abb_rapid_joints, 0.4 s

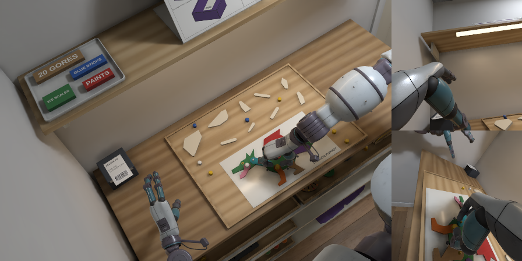R joints 93 57 -116 126 37 -38 49, 507 -117 35, 1 0 -100, 71 70 1, 10, tips 24 37 133, 26 80 135, 9 54 91. L joints 5 32 0 112 -69 11 125, 661 268 171, 74 -54 -40, -52 -9 -85, 119, tips 22 14 152, 30 -130 154, 6 -130 154. Torso joints 555. Base. Camera 26 432 1402, 50 -27 -83, -65 -74 -16
T_ROB_R: MoveAbsJ [93.3,56.6,-116.0,126.2,36.9,-38.1,49.4], vmax, fine, tool0;
T_ROB_R: g_MoveTo 9.9;
T_ROB_R: Set_thumb [24.3,36.6,133.0];
T_ROB_R: Set_index [26.2,79.9,135.0];
T_ROB_R: Set_middle [8.6,54.0,91.2];
T_ROB_L: MoveAbsJ [4.7,32.1,0.0,112.1,-68.8,10.7,125.0], vmax, fine, tool0;
T_ROB_L: g_MoveTo 119.0;
T_ROB_L: Set_thumb [21.5,13.6,151.9];
T_ROB_L: Set_index [29.9,-129.6,153.6];
T_ROB_L: Set_middle [5.8,-130.2,154.5];
Set_torso [555.3];
Set_base [0.0,0.0,0.0];

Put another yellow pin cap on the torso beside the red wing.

T_ROB_R: MoveAbsJ [94.6,48.5,-113.2,121.2,39.7,-41.9,54.8], vmax, fine, tool0;
T_ROB_R: g_MoveTo 9.8;
T_ROB_R: Set_thumb [24.6,36.8,132.9];
T_ROB_R: Set_index [26.2,80.0,134.9];
T_ROB_R: Set_middle [8.6,54.0,92.4];
T_ROB_L: MoveAbsJ [4.6,32.2,-0.1,112.1,-68.8,10.6,125.0], vmax, fine, tool0;
T_ROB_L: Set_middle [5.8,-130.1,154.5];
